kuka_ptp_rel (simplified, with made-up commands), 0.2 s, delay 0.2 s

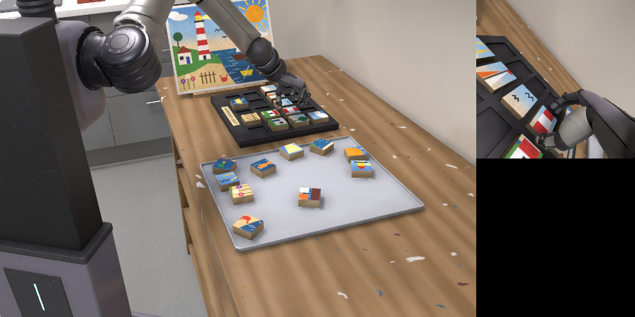R joints 121 -3 -33 101 -52 5 105, 505 -392 50, 6 3 -100, 51 -86 0, 47, tips 13 8 104, 20 67 105, 6 68 106, -9 36 47. Torso joints 748. Base. Camera -720 -599 610, 83 25 -51, 26 -96 -5

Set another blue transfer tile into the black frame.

PTP_REL {A1 2.36, A2 3.11, A3 0.18, A4 0.79, A5 2.86, A6 -9.32, A7 4.17}
GRIP(46.7)
SET_index({index_x 0.0, index_y 1.3, index_z 0.1})
SET_middle({middle_x -1.0, middle_y -0.4, middle_z -0.9})
SET_ring({ring_x 0.0, ring_y -0.3, ring_z 2.0})
